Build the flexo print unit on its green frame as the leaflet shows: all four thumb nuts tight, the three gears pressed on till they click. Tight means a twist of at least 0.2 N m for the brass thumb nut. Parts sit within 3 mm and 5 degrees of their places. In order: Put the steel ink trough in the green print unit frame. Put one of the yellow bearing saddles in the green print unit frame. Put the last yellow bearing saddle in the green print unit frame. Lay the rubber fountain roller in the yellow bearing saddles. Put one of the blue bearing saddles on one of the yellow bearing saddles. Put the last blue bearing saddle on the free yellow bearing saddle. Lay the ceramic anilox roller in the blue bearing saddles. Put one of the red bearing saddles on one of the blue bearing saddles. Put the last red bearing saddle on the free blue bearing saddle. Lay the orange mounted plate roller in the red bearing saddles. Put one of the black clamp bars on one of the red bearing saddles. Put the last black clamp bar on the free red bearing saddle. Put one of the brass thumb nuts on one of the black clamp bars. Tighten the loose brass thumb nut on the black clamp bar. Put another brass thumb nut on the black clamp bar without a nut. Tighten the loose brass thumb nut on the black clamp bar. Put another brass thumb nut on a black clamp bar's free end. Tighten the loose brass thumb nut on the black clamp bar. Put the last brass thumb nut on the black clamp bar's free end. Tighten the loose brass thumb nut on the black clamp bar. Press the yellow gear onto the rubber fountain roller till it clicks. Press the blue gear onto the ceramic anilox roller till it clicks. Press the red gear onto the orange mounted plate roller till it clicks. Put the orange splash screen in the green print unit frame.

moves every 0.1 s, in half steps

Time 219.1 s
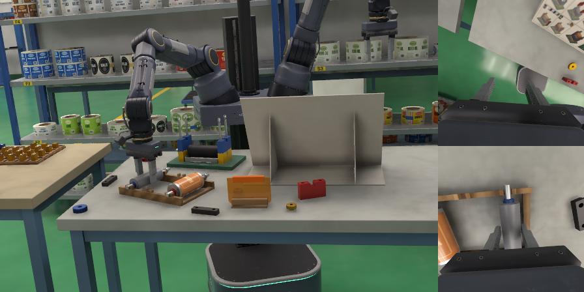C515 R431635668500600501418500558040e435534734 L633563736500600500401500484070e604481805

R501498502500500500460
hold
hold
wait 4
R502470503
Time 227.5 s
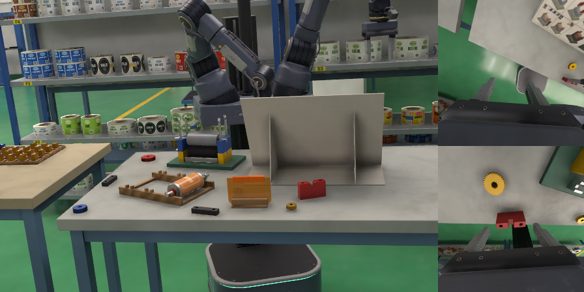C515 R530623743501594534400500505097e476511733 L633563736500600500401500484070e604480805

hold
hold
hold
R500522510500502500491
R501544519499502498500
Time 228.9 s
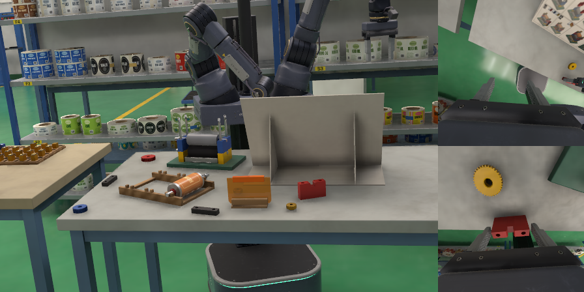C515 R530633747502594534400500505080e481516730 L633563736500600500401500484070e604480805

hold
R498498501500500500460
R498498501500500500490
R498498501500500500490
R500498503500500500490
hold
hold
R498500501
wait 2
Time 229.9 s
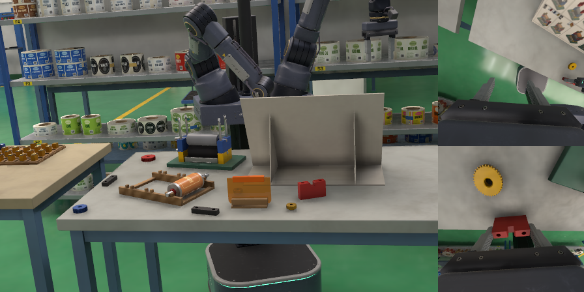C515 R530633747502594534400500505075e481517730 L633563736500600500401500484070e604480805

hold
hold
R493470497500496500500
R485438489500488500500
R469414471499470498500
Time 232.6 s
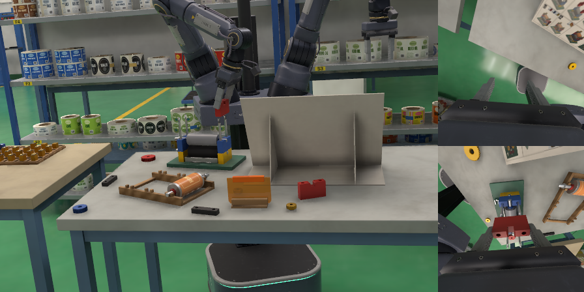C515 R493588714468594514461500408075e455499748 L633563736500600500401500484070e604481805

R492508503
hold
hold
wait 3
R501502502
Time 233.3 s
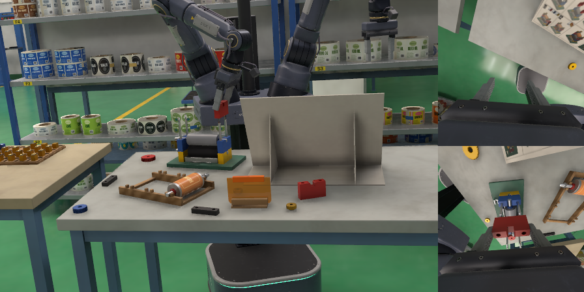C515 R493589714468594514461500408075e454500747 L633563736500600500401500484070e604481805

R501508502
R500510503
R500510503499500498500
hold
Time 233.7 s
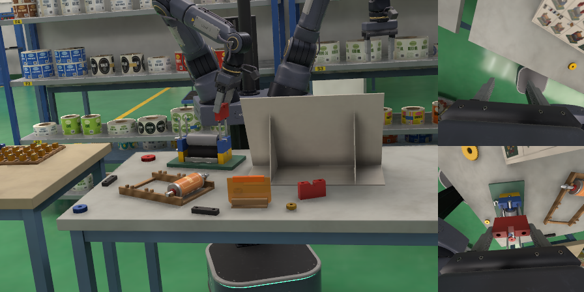C515 R493591714469594513460500408075e454500747 L633563736500600500401500484070e604481805

hold
hold
R500522503
R500546503
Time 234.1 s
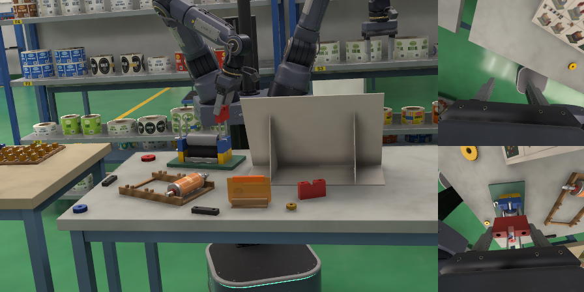C515 R493595714468594513461500408075e455501746 L633563736500600500401500484070e604481805

R500562500
R500566500
R501554502
R501536502e500524480
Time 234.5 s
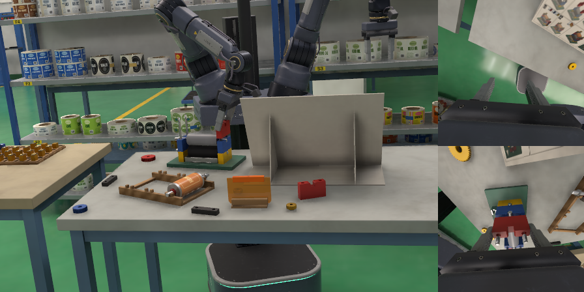C515 R493607714468594513460500408075e456507740 L633563736500600500401500484070e604481805

R501518502
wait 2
R501500502500500500514
R501500502500500500513
hold
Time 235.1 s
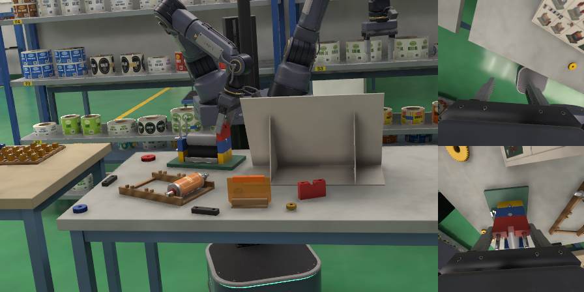C515 R493609714468594514460500408075e456509738 L633563736500600500401500484070e604481805

hold
R498498501
hold
hold
hold
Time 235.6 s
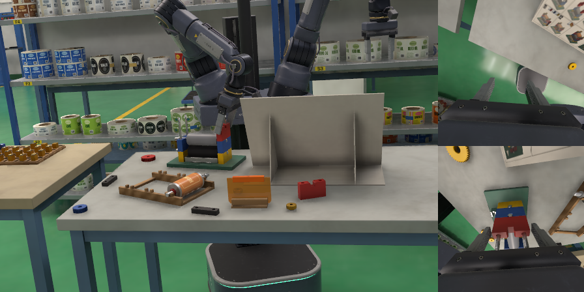C515 R493609714468594514461500408088e456509738 L633563736500600500401500484070e604481805

R503466500 L500498503500500500526
R506432498500502500482
R499404498499506498500 L500498503
R480394497497514495500
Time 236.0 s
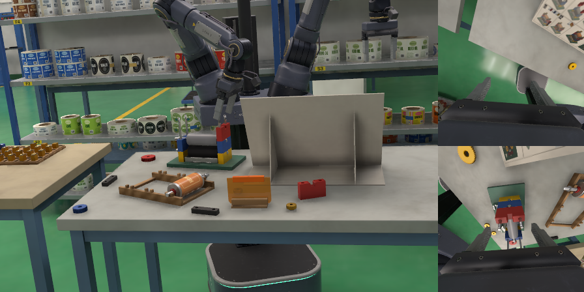C515 R493593713470594514458500409082e455503744 L633563736500600500401500484094e604481805

R448408496493532490500
R418430492492550486500
R402440487488560484500
R400444483486562483500
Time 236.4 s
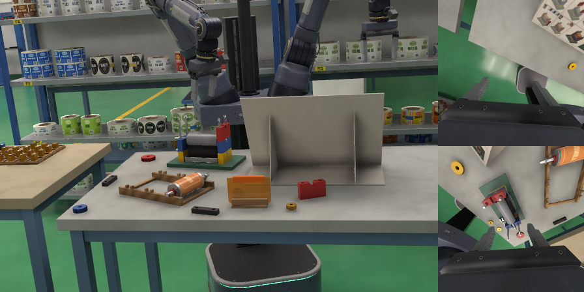C515 R476578711486598515427500431070e445493761 L633563736500600500401500484096e604481805

R403446486483560487500
R402446484482560488500
R408448485483556490500
R416454486484550494500
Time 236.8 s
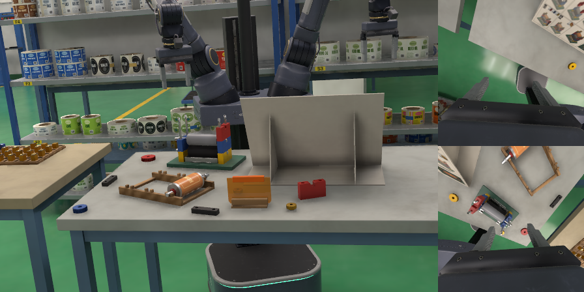C515 R456567707499600505405500468070e441487777 L633563736500600500401500484096e604481805

R436466489488538497500
R457476494492526499500
R479486498496512501500
R494496502498504501500
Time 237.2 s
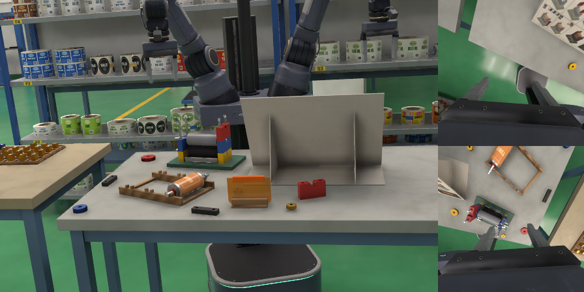C515 R448563706500600500401500484070e441485782 L633563736500600500401500484096e604481805

hold
hold
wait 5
B501500498
B502501492
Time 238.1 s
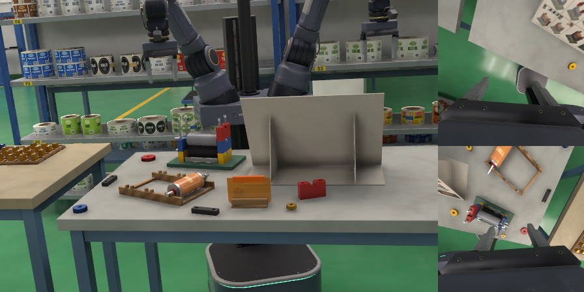C515 R447563706500600500401500485070e441485782 L632563735500600500401500484096e604481805

R501500502 B504503482
B507504473
B509505464
B511506455
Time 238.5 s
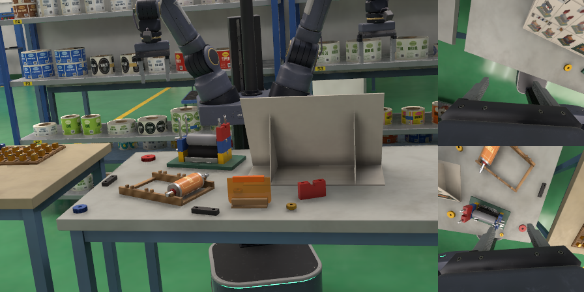C515 R439563710500600500400500493070e440485786 L626563723500600500400500493096e604481796

B513507447
B515508440
B517508434
B519509427
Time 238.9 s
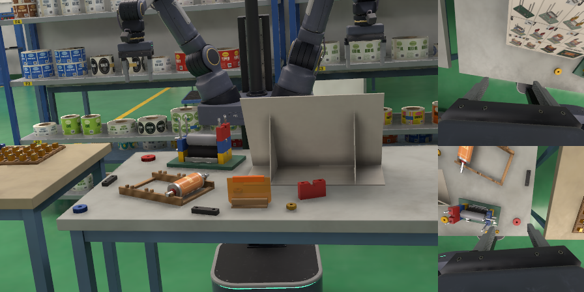C515 R424563722500600500401500512070e438485795 L609563699500600500401500512096e601481777

B519509424
B520510421
B520510420
B520510419
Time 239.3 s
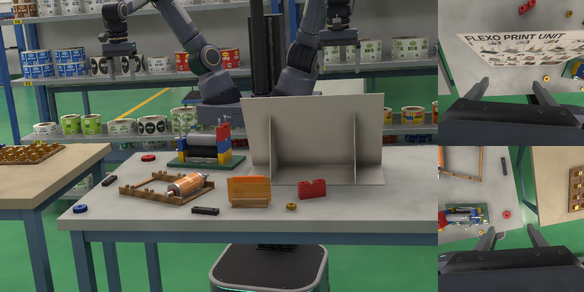C515 R407563740500600500406500535070e438485808 L582563674500600500406500535096e593481752

B521510418
B521510420
B520510423
B519509426
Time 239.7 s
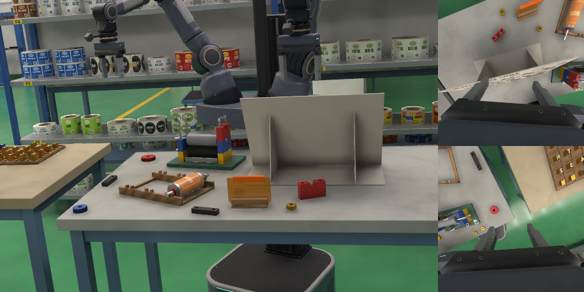C515 R395563762500600500417500556070e441485820 L550563657500600500417500556096e578481729

B518509429
B516508436
B514507443
B512506450
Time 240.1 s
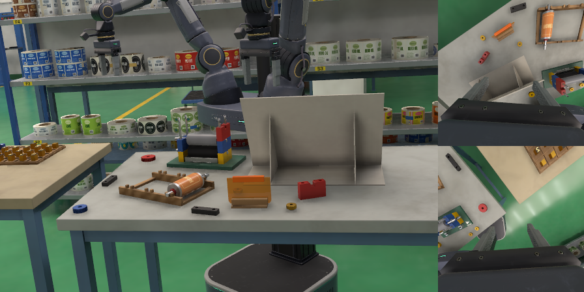C515 R389563781500600500429500571070e446485830 L522563648500600500429500571096e563481714

B510506458
B508505467
B506503476
B504502486
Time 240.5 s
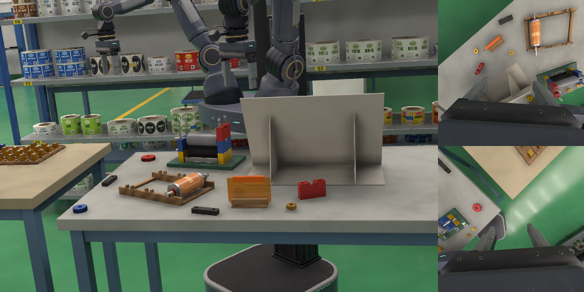C515 R388563790500600500436500577070e450485835 L508563646500600500436500577096e553481707

hold
hold
hold
hold
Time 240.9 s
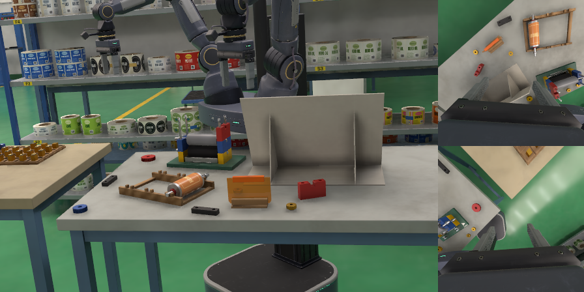C515 R388563791500600500436500577070e450485835 L507563646500600500436500577096e552481706

hold
L520522490503488498500
L544548479505474494500
L562574466509462491500
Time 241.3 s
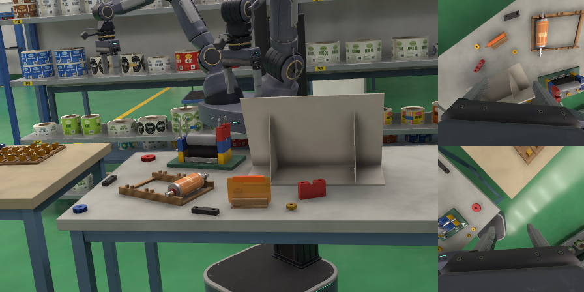C515 R388563791500600500436500577070e450485835 L513570643503600503427500569096e550482704

L574588459511454492500
L582596456513450491500
L582598456514450492500
L577596457514450495500
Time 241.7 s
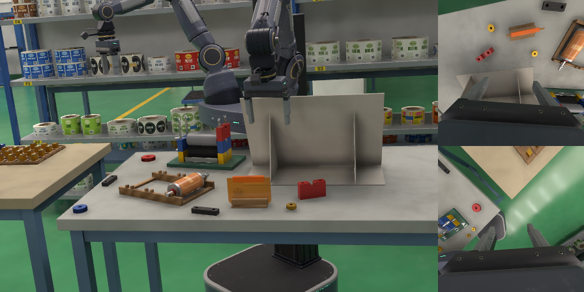C515 R388563790500600500436500577070e450485835 L529591633506599516407500538096e542489691

L577594457514450495500
L579596456515450497500
L576596458515450497500
L566586462514454500500
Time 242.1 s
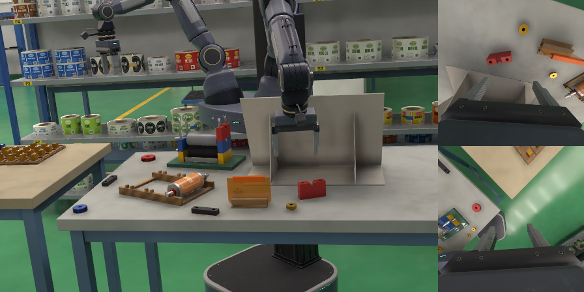C515 R388563790500600500436500577070e450485835 L546611624501596529400500501096e540506673

L559576465511460502500
L546558475508470501500
L530538483506480501500
L514518492
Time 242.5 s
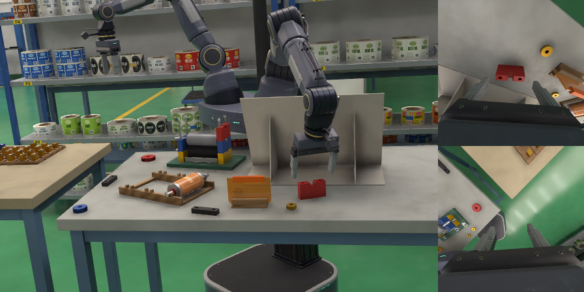C515 R388563790500600500436500577070e450485835 L554623618493594534402500480096e545522662

hold
hold
hold
hold
L501522512499498498492
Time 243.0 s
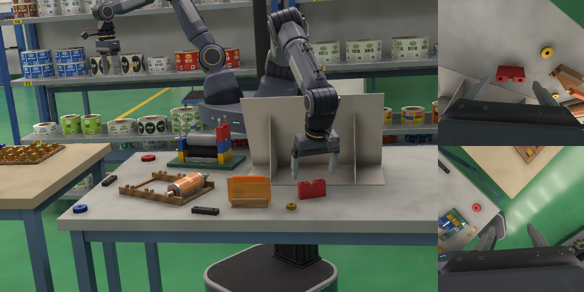C515 R388563790500600500436500577070e450485835 L554623618493594534402500481096e545523662

L498542521499496498500
L496546522
L497536517
L500520510
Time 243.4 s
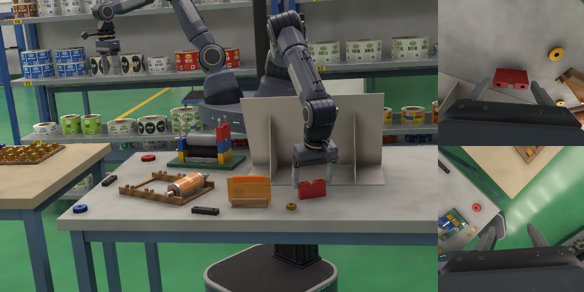C515 R388563790500600500436500577070e450485835 L554632622493594533402500479088e545525661

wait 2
L501498502500500500460
L501498502500500500460
L501498502498500501460
hold
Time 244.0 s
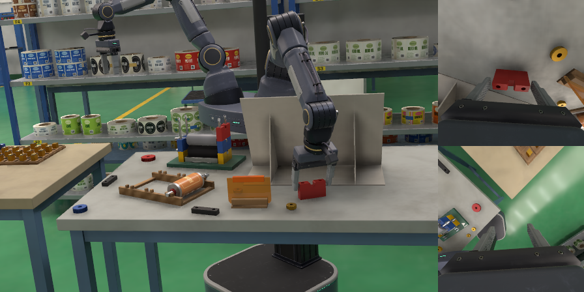C515 R388563790500600500436500577070e450485835 L554633623493594533402500479085e545526660

L500498503500500500460
L500500503500500500490
L501500502500500500490
L501500502500500500490
hold
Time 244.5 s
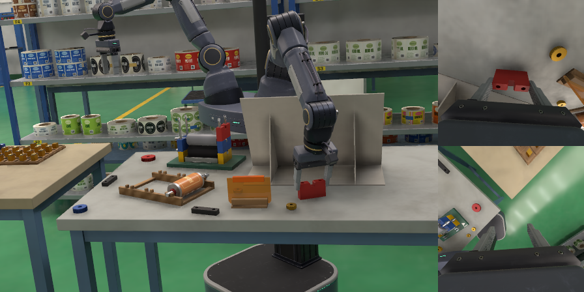C515 R388563790500600500436500577070e450485835 L554633623493594533402500479075e545526660

hold
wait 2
L493474507500504500500
L481450518500508500500
L458440538500518500500
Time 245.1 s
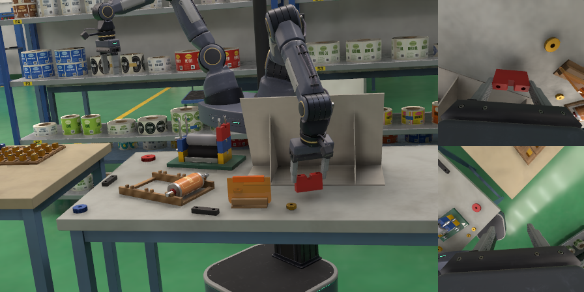C515 R388563790500600500436500577070e450485835 L551626625494594533401500483075e544521663

L438442557500528500500
L423444568500534500500
L416444572500538500500
L418444574502538499500
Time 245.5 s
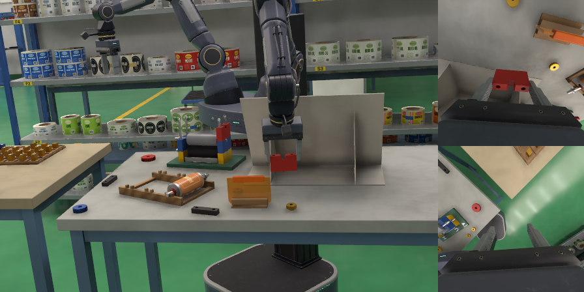C515 R388563790500600500436500577070e450485835 L534615639503594533400500510075e536506674

L416442575503538500500e467444561
L416444572503536500500
L418444571500536500500
L416444572500538500500
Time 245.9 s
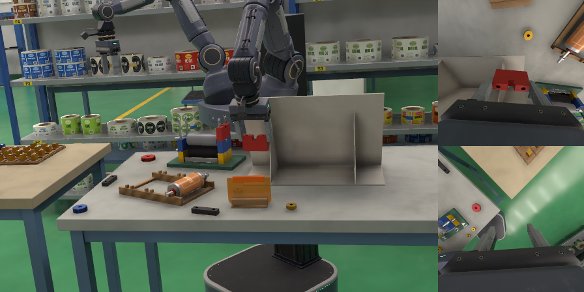C515 R388563790500600500436500577070e450485835 L516603655512594531407500536075e531494687

L418444571500538500500
L415444573500540500500
L418448574502538499500
L418452578503542500500
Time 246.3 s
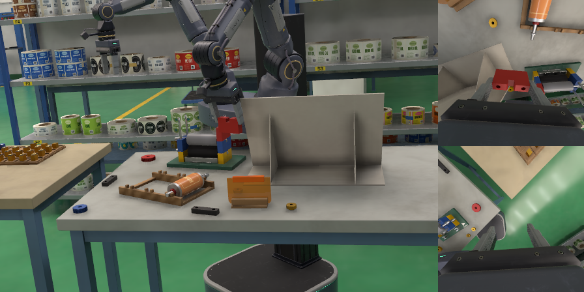C515 R388563791500600500436500577070e450485835 L497591671522594526422501562075e529488698

L419456583501546502500
L426466585500550500500
L428474589500552500500
L430482592501556502500
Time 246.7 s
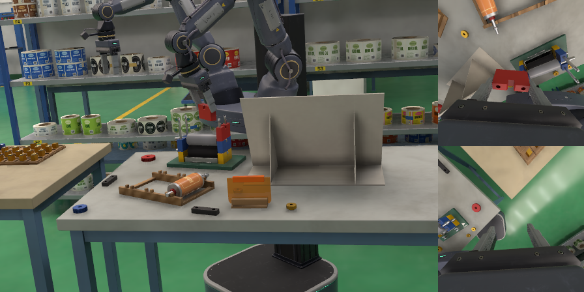C515 R388563791500600500436500577070e450485835 L480585690530594516451501587075e524485706

L436490595501558502500
L441498596502560499500
L444502597500562500500
L447506595500560500500
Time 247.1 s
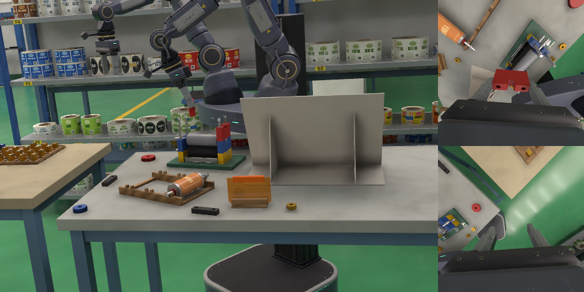C515 R388563791500600500436500577070e450485835 L467584710534594501494500600075e514486714

L449508593501560502500
L455508584501554502500
L461506572501546502500e463514544
L472504554500534500500
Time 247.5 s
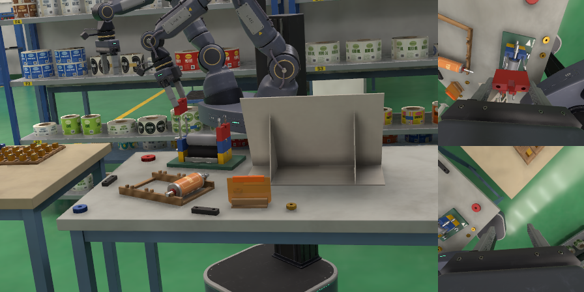C515 R388563791500600500436500577070e450485835 L457586727532594489532500595075e505489723

L482502537500524500500
L491500519
hold
hold
hold
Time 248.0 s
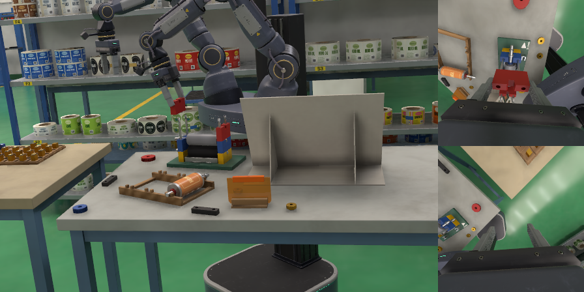C515 R388563791500600500436500577070e450485835 L455587731531594487539500592075e503490726

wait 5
L505500497
L505500497500502500500
hold
L503498500
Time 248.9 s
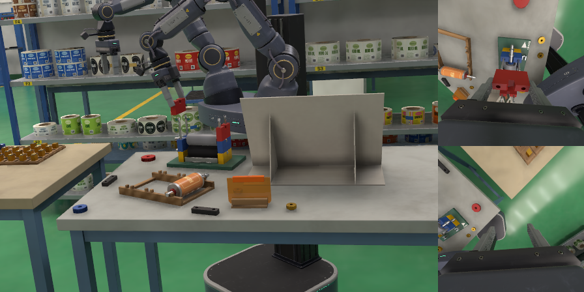C515 R388563791500600500436500577070e450485835 L456587731531594486539500592075e503490726

hold
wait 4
L511500495
L517502490501498502500
L517506490
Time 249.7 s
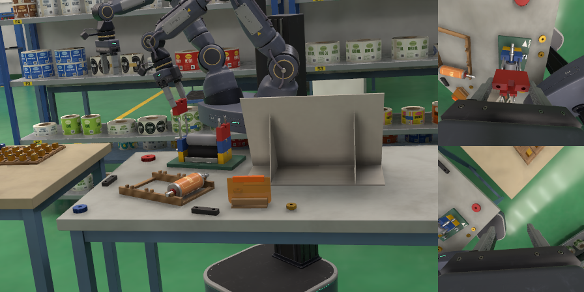C515 R388563791500600500436500577070e450485835 L458587729531594487539500592075e504490725

L513508493
L506506495
hold
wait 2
L503500500
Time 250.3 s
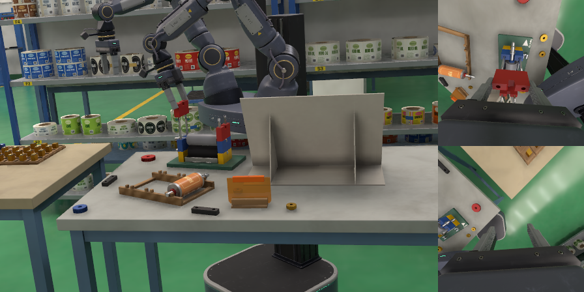C515 R388563791500600500436500577070e450485835 L458589729531594487539500592075e504489724

L503506500
L503510500
L504510499499500498500
L504508499
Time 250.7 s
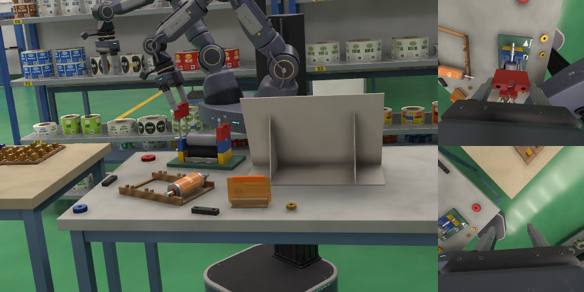C515 R388563791500600500436500577070e450485835 L459591729531594487539500592075e503490725

L503504500
hold
hold
L503502500
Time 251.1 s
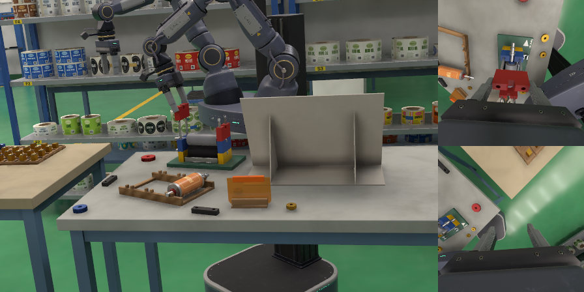C515 R388563791500600500436500577070e450485835 L459591729532594487539500592075e503490725

L503520500
L503544500
L503560500
L503564500
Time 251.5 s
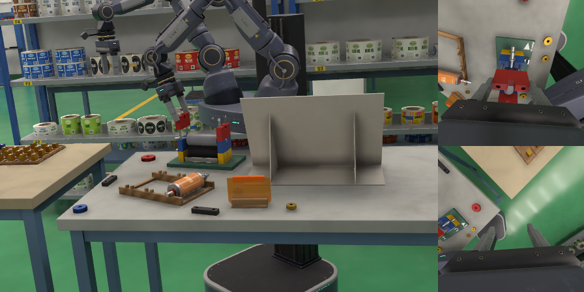C515 R388563791500600500436500577070e450485835 L458602729532594487539500592075e499494725

L503554500
L503538500
L503518500
hold
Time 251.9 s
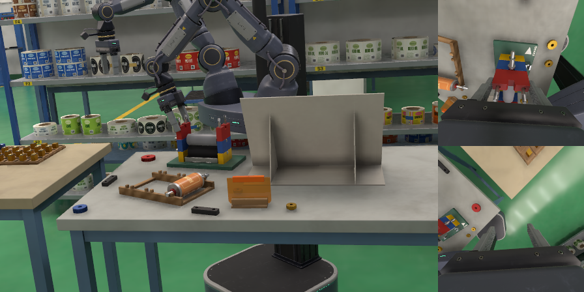C515 R388563791500600500436500577070e450485835 L458609729532594487539500592075e494498725

hold
L503498500500500500514
L503498500500500500513
hold
hold
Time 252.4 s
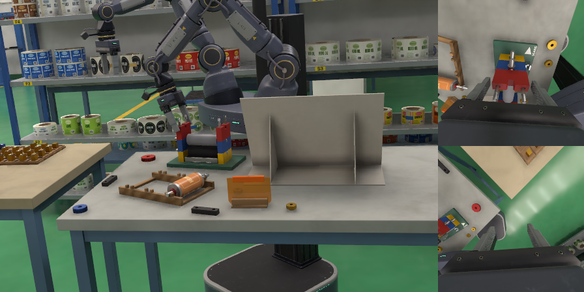C515 R388563791500600500436500577070e450485835 L458609729532594487539500592088e494497725

hold
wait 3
L496470501
L492436503
L492404503
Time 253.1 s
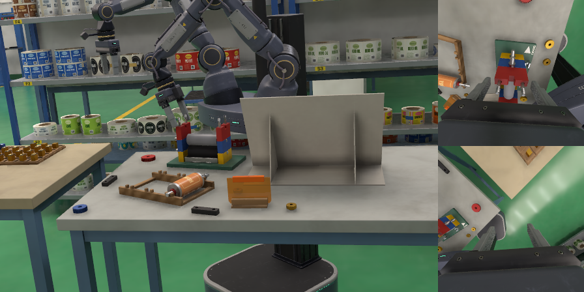C515 R388563791500600500436500577070e450485835 L457602729532594487539500592088e497495725

L499394496501496502478
L504412465502482503500
L510452431503468508500
L512504407503458510500
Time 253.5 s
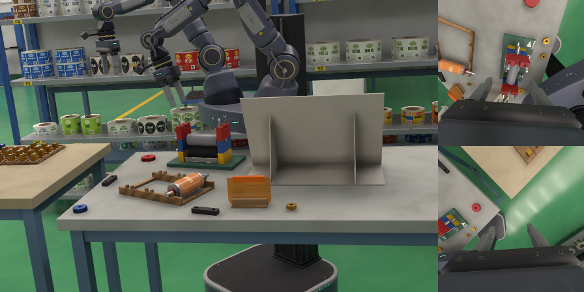C515 R388563791500600500436500577070e450485835 L457585722530595492527500596073e507489721

L512540393502450513500
L511558389500448514500
L512558386499448513500
L513558387498448514500
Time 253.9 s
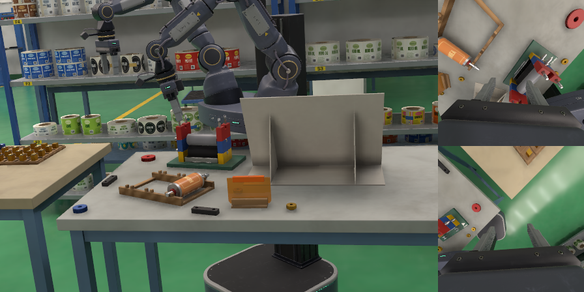C515 R388563791500600500436500577070e450485835 L459595699522598503489500599066e508492709

L511558389496448515500
L510558384495448513500
L510558384494448512500
L509558385492448513500
